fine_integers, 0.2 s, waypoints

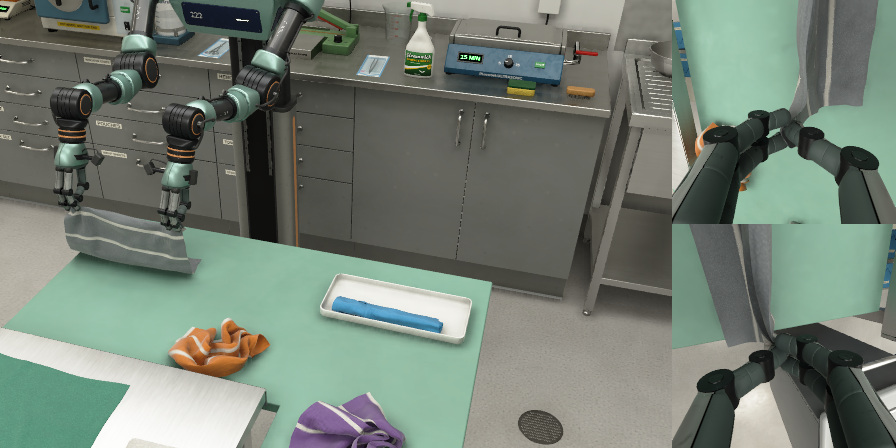R 693 -135 1006, 32 3 -95, 95 0 32, 0, tips 0 -6 145, 12 0 145, -12 3 147. L 694 131 1007, 33 -4 -94, -95 0 -33, 0, tips 0 9 144, 12 -2 145, -12 -2 144. Base. Camera 1847 884 1884, -80 -26 -55, -31 95 1
69272,-13516,100608,20506,20624,3782,0,0,-565,14486,1152,46,14486,-1152,330,14697,69368,13113,100676,-20474,20666,-3847,0,0,907,14377,1151,-236,14545,-1152,-227,14442,0,0,0

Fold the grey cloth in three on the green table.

68955,-13499,100803,20524,20660,3743,0,0,1925,12916,1152,-1539,13519,-1152,-1812,13517,69038,13135,100841,-20527,20727,-3749,26,0,-1230,13175,1152,1532,13611,-1152,1138,13696,-202,-1,1
